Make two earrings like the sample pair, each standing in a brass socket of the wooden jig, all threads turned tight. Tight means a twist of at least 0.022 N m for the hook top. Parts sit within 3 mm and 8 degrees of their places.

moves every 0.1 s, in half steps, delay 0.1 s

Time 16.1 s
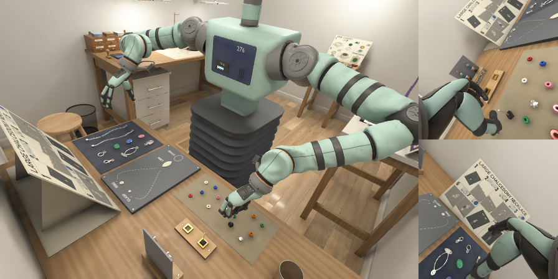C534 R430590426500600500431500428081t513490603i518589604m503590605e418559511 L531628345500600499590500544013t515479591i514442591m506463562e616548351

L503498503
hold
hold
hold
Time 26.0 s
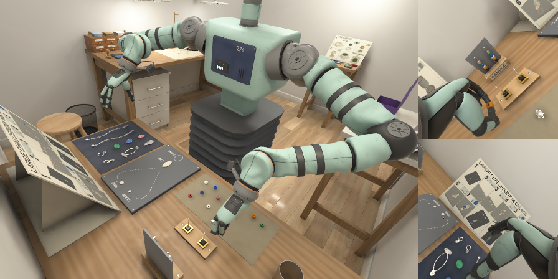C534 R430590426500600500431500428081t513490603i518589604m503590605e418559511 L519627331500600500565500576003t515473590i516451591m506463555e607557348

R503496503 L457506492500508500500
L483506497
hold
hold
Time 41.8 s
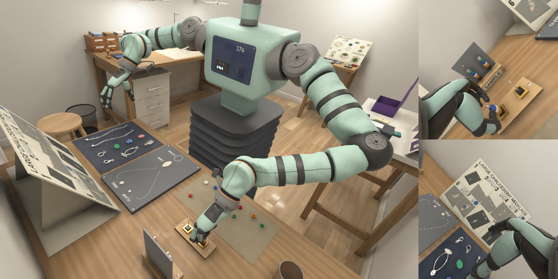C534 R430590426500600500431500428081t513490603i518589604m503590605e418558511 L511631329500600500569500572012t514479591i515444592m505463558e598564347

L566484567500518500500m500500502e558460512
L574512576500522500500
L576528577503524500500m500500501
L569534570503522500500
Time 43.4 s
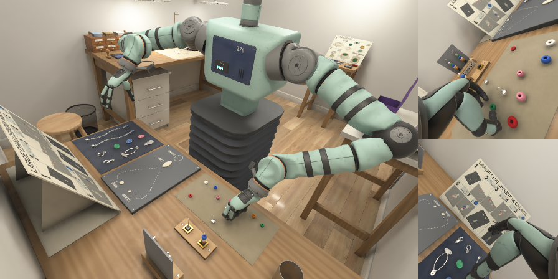C534 R430590426500600500431500428081t513490603i518589604m503590605e418559511 L535644353500600500585500553013t514479590i514442591m505463562e618562356

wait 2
Lt500498500i500502500
Lt500495500i500505500
hold
Li500505500
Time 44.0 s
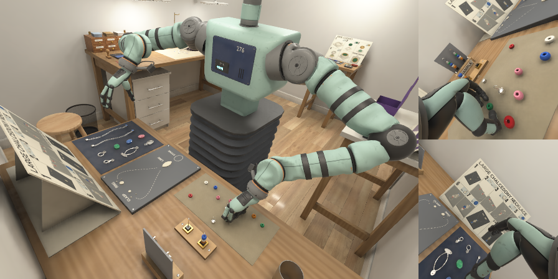C534 R430590426500600500431500428081t513490603i518589604m503590605e418559511 L535645353500600500585500553011t514478590i514444591m505463562e618563356

Li500505500
Lt500499500
Lt500498500i500505500
Lt500497500i500505500
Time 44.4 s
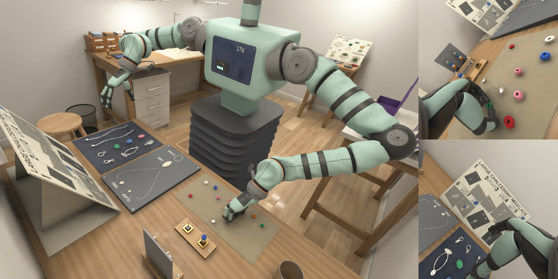C534 R430590426500600500431500428081t513490603i518589604m503590605e418559511 L535645353500600500585500553005t514474590i515449591m505463562e618563356

Lt500499500i500503500
Lt500500499i500501499
L501496501t501498498i501502498m500500497
L501480501
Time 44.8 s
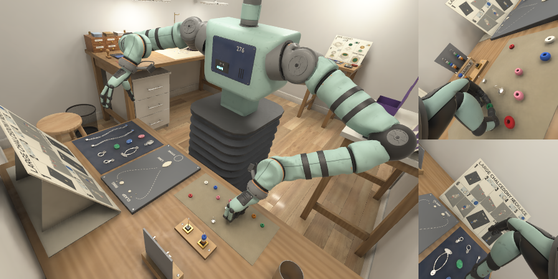C534 R430590426500600500431500428081t513490603i518589604m503590605e418559511 L535645353500600500585500553003t514474590i515452592m505463562e618563356

L499458499500498500500t501497499
L481440482500494500500t500498500i500502500m500500497e487462479
L461432462500488500500
L443440441500482500500
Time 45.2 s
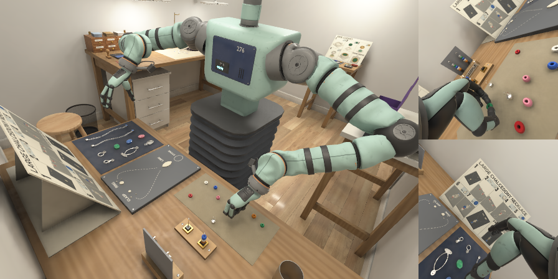C534 R430590426500600500431500428081t513490603i518589604m503590605e418559511 L533637351500600500584501555002t515473590i516452591m505463559e617557354

L430452429500478500500t500498499i500503499
L426466427500478500500
L430478432500480500500
L449494450500484500500
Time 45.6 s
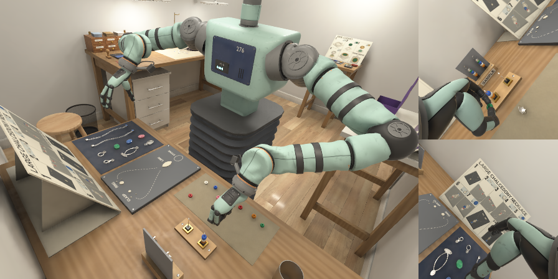C534 R430590426500600500431500428081t513490603i518589604m503590605e418559511 L519627337500600500574500567002t515473590i515453592m505463557e606557348

L470506471499490501500t500496499
L489506489i501503498m500500499
Li501504498m500500498
hold
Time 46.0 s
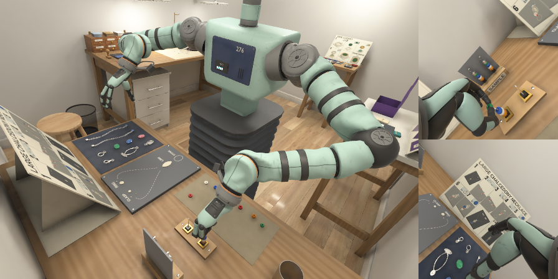C534 R430590426500600500431500428081t513490603i518589604m503590605e418559511 L511628329500600500568500573002t514473590i515453592m505463557e599561346

hold
L500504500t501496499
L500510500m500499499
L501512501
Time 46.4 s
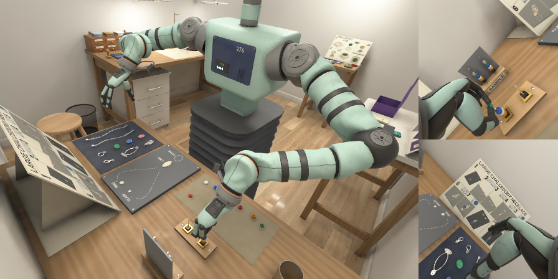C534 R430590426500600500431500428081t513490603i518589604m503590605e418559511 L511629329500600500569500573002t514473591i516453592m505463555e598562346

L501512501
L501512501
L503512503e494504500
L501508501
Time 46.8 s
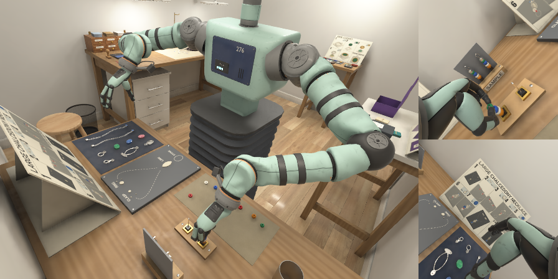C534 R430590426500600500431500428081t513490603i518589604m503590605e418559511 L511631329500600500569500573002t515473591i516453592m505462555e598564346

hold
hold
hold
L501498501i500503499
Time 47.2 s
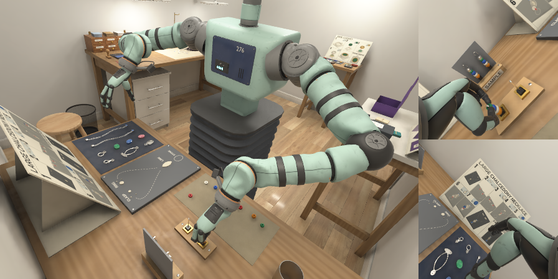C534 R430590426500600500431500428081t513490603i518589604m503590605e418559511 L511633329500600500569500573002t515473590i516453592m505462555e598564346

L501498501500502500500t500499500i500501500
Lt500501500i500499500
Lt500502500
L501496501t500502500i500498500
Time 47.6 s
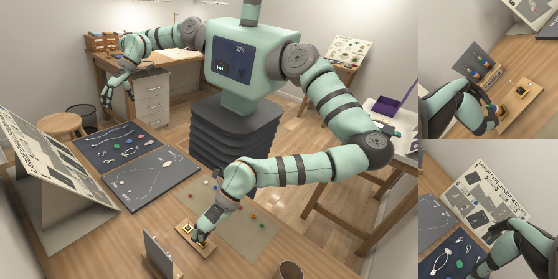C534 R430590426500600500431500428081t513490603i518589604m503590605e418559511 L511633329500600500569500572003t515473591i516452592m505462555e598564346

L501494501t500503500i500497500
L500480503t499506500i499492500m500500501
L507466507500498500500t500506501i499492500m500501504
L536468524499502499500t500503500m500500505
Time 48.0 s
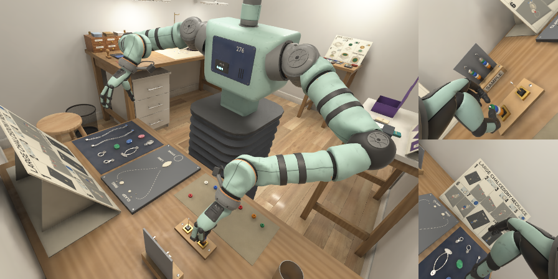C534 R430590426500600500431500428081t513490603i518589604m503590605e418559511 L511630329500600500569500572010t514478591i515447592m505462555e598563346

L566478542500506500500m500500505
L584494554500510500500m500500504
L591510558500512500500m500501503
L593520560501512499500
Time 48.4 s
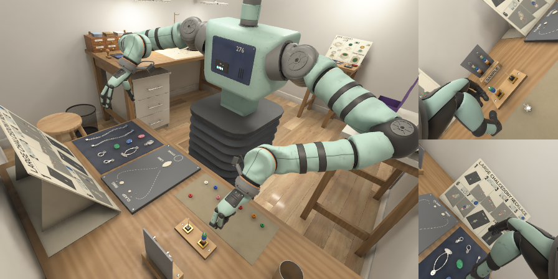C534 R430590426500600500431500428081t513490603i518589604m503590605e418559511 L525627338500600499573501569014t514479591i515443592m505463561e610556349

L591522558501512499500
L588522556500510500500
L580520553500508500500e543464528
L557522539501506499500
